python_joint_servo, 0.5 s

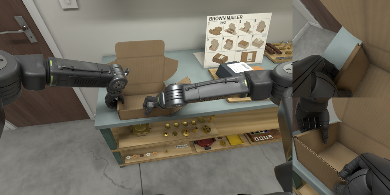R joints 90 43 -114 115 48 -40 90, 476 -55 40, -17 35 -92, 97 21 -10, 0, tips 13 34 103, 19 45 105, 4 44 105, -10 41 101, -23 42 92. L joints 100 16 -122 87 85 -69 144, 551 59 40, -1 -38 -93, -37 -86 36, 13, tips 16 -28 104, 16 -56 105, 4 -53 104, -10 -52 102, -24 -54 92. Torso joints 676. Base. Head -8 49. Camera 131 -11 543, 65 -9 -75, -13 -99 0
right.servo_j([1.566, 0.745, -1.994, 2.014, 0.833, -0.699, 1.578])
right.gripper.move(0.000)
right.move_thumb(0.013, 0.034, 0.103)
right.move_index(0.019, 0.045, 0.105)
right.move_middle(0.004, 0.044, 0.105)
right.move_ring(-0.010, 0.041, 0.101)
right.move_little(-0.023, 0.042, 0.092)
left.servo_j([1.738, 0.275, -2.132, 1.519, 1.477, -1.203, 2.508])
left.gripper.move(0.013)
left.move_thumb(0.016, -0.028, 0.104)
left.move_index(0.016, -0.056, 0.105)
left.move_middle(0.004, -0.053, 0.104)
left.move_ring(-0.010, -0.052, 0.102)
left.move_little(-0.024, -0.054, 0.092)
torso.move(0.676)
base.move(0.000, 0.000, 0.000)
head.move(-0.134, 0.850)

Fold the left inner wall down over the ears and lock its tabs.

right.servo_j([1.559, 0.744, -1.998, 2.012, 0.826, -0.696, 1.578])
right.move_thumb(0.013, 0.064, 0.086)
right.move_index(0.015, 0.024, 0.093)
right.move_middle(0.004, 0.039, 0.103)
right.move_ring(-0.010, 0.039, 0.100)
left.servo_j([1.739, 0.284, -2.128, 1.524, 1.476, -1.195, 2.506])
left.gripper.move(0.000)
left.move_thumb(0.016, -0.051, 0.094)
left.move_index(0.017, -0.041, 0.100)
left.move_middle(0.004, -0.045, 0.102)
left.move_ring(-0.010, -0.050, 0.102)
left.move_little(-0.023, -0.051, 0.092)
